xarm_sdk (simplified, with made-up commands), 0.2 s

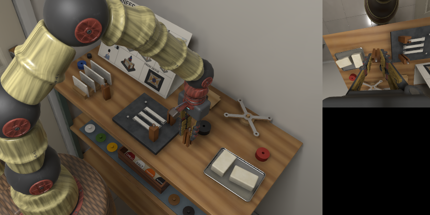R 490 -137 172, -1 -1 -100, 9 100 -1, 25. Base. Camera -51 -472 1081, 47 41 -78, 68 -73 3
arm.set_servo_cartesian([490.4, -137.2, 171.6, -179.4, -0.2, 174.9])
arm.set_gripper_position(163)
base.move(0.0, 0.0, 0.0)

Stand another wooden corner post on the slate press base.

arm.set_servo_cartesian([505.2, -82.5, 180.2, -179.8, -0.2, 176.4])
arm.set_gripper_position(109)
